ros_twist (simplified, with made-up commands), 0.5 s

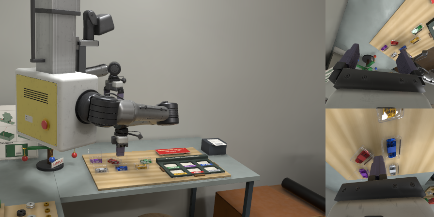R 442 61 845, 0 0 -100, -50 -86 0, 0. L 585 271 1086, 0 0 -100, 0 -100 0, 94. Base. Camera -846 -1172 1493, 78 59 -22, 61 -79 7

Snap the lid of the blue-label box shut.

right_twist: {linear: {x: -0.035, y: -0.060, z: -0.054}, angular: {x: 0.00, y: 0.00, z: 0.00}}
right_gripper: {position: 0.000}
left_twist: {linear: {x: 0.000, y: 0.000, z: 0.000}, angular: {x: 0.00, y: 0.00, z: 0.00}}
left_gripper: {position: 0.094}
cmd_vel: {linear: {x: 0.000, y: 0.000}, angular: {z: 0.000}}
